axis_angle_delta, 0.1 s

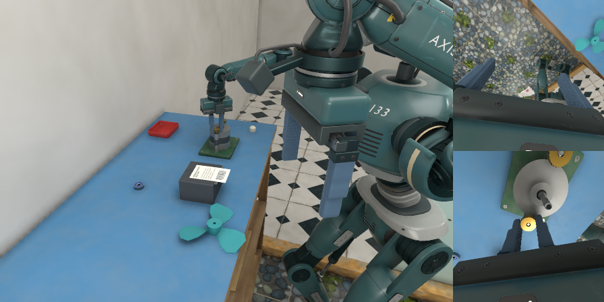R 429 -414 108, 0 0 -100, -99 -16 0, 24. L 442 370 415, 0 0 -100, 0 -100 0, 110. Base. Camera 605 673 635, -17 -85 -49, -98 19 1

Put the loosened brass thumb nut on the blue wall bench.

right position: 0.0 0.0 0.4; rotation: 0.00 0.00 1.00 30.8; gripper: 0.0
left position: -0.1 0.0 0.0; rotation: -0.42 -0.89 0.17 0.1
base: 0.0 0.0 0.0
